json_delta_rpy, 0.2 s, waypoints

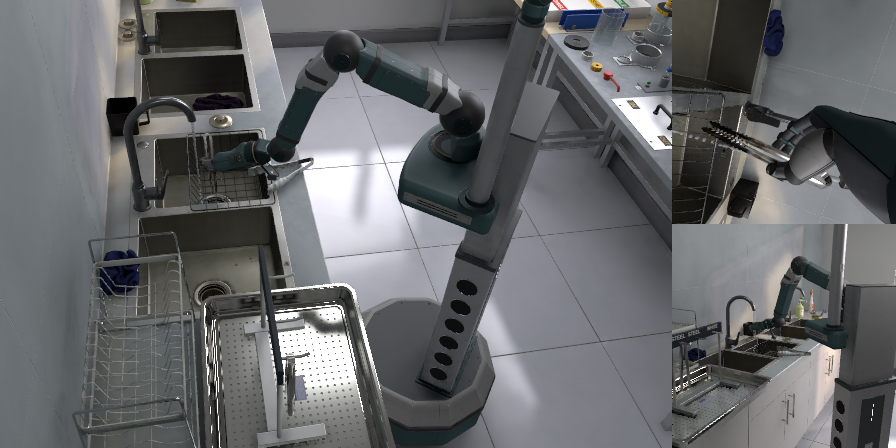R 704 208 148, 83 -28 -49, 39 91 14, 19, tips 16 27 125, 24 60 126, 7 62 126. Base. Camera -214 1374 1376, 28 -65 -71, -89 -45 7

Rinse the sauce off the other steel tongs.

{"arm": {"position": {"x": 4.7, "y": 10.0, "z": 6.3}, "rotation": {"roll": -10.4, "pitch": -10.2, "yaw": 5.5}, "grip": 0.04, "thumb": {"thumb_x": 0.3, "thumb_y": 3.8, "thumb_z": -0.8}, "index": {"index_x": -0.6, "index_y": -2.4, "index_z": -0.9}, "middle": {"middle_x": -0.2, "middle_y": -1.7, "middle_z": -1.0}}}
